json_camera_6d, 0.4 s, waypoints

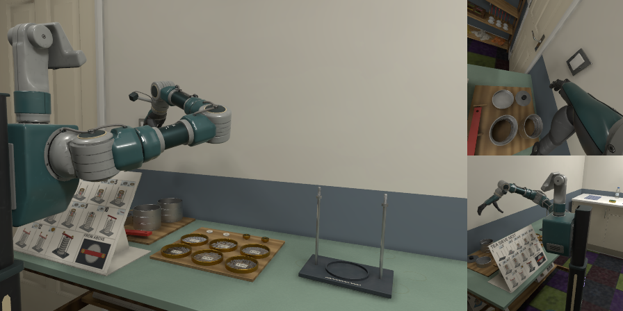R -323 -49 1259, -3 99 11, -51 -11 85, 96, tips 15 -34 109, 21 124 113, 4 126 112, -13 125 110, -29 120 89. Base. Camera 416, 2 -100 -10
{"arm": {"position": [-0.323, -0.049, 1.259], "rotation": [-0.860, 0.026, -0.510, -0.509, -0.107, 0.854], "gripper": 0.096, "thumb": [0.015, -0.034, 0.109], "index": [0.021, 0.124, 0.113], "middle": [0.004, 0.126, 0.112], "ring": [-0.013, 0.125, 0.110], "little": [-0.029, 0.120, 0.089]}, "base": [0.000, 0.000, 0.000]}

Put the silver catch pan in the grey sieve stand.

{"arm": {"position": [-0.360, 0.016, 1.271], "rotation": [-0.853, 0.025, -0.522, -0.521, -0.106, 0.847], "gripper": 0.096, "thumb": [0.015, -0.023, 0.118], "index": [0.021, 0.115, 0.119], "middle": [0.004, 0.118, 0.117], "ring": [-0.013, 0.116, 0.116], "little": [-0.028, 0.112, 0.096]}, "base": [0.000, 0.000, 0.000]}
